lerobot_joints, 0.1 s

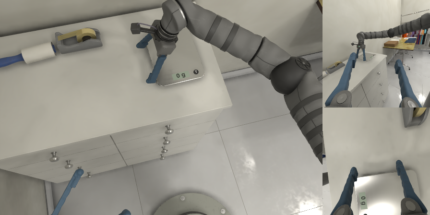R joints 74 21 -68 59 -125 95 -71, 697 -93 43, 9 36 -93, 97 -25 0, 124. L joints 70 101 -90 139 -3 36 -142, 360 198 234, 37 -93 -7, -89 -33 -31, 124. Camera 283 119 879, 28 -20 -94, -50 -87 4
{"right_j1.pos": 74.3, "right_j2.pos": 21.1, "right_j3.pos": -68.2, "right_j4.pos": 59.1, "right_j5.pos": -124.6, "right_j6.pos": 94.8, "right_j7.pos": -70.8, "right_grip.pos": 100, "left_j1.pos": 70.0, "left_j2.pos": 101.1, "left_j3.pos": -90.1, "left_j4.pos": 138.6, "left_j5.pos": -2.5, "left_j6.pos": 36.0, "left_j7.pos": -141.6, "left_grip.pos": 100}

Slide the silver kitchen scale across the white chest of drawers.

{"right_j1.pos": 78.3, "right_j2.pos": 23.2, "right_j3.pos": -68.6, "right_j4.pos": 64.5, "right_j5.pos": -124.1, "right_j6.pos": 99.3, "right_j7.pos": -68.0, "right_grip.pos": 100, "left_j1.pos": 70.0, "left_j2.pos": 101.1, "left_j3.pos": -90.1, "left_j4.pos": 138.6, "left_j5.pos": -2.5, "left_j6.pos": 36.0, "left_j7.pos": -141.6, "left_grip.pos": 100}
